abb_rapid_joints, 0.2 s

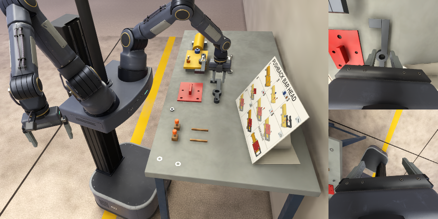R joints 26 -27 -35 126 -29 61 0, 99 -451 1074, 0 0 -100, -76 -65 0, 110. L joints -17 58 -58 95 42 44 51, 473 353 888, 0 0 -100, 98 21 0, 40. Torso joints 591. Base. Camera 750 -823 1712, -36 67 -65, 90 42 -7
T_ROB_R: MoveAbsJ [26.0,-27.2,-35.3,125.9,-28.8,61.3,-0.3], vmax, fine, tool0;
T_ROB_R: g_MoveTo 110.0;
T_ROB_L: MoveAbsJ [-16.6,58.3,-58.2,94.9,41.5,43.8,51.2], vmax, fine, tool0;
T_ROB_L: g_MoveTo 39.7;
Set_torso [590.7];
Set_base [0.0,0.0,0.0];

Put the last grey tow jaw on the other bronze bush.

T_ROB_L: MoveAbsJ [-17.0,59.1,-58.4,94.5,42.4,43.9,53.9], vmax, fine, tool0;
